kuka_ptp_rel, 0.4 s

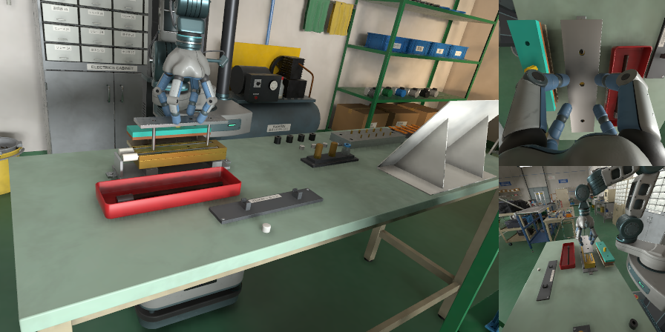R joints 51 -41 -16 131 0 65 33, 398 -171 151, 0 0 -100, 73 -68 0, 68, tips 0 -42 157, 43 0 158, 0 45 157, -41 0 157. Torso joints 528. Base. Camera 1212 -486 404, -77 50 -40, 49 86 14

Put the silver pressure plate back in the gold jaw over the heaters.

PTP_REL {A1 -0.03, A2 0.10, A3 0.56, A4 0.72, A5 -0.02, A6 -1.28, A7 -0.05}
GRIP(52.9)
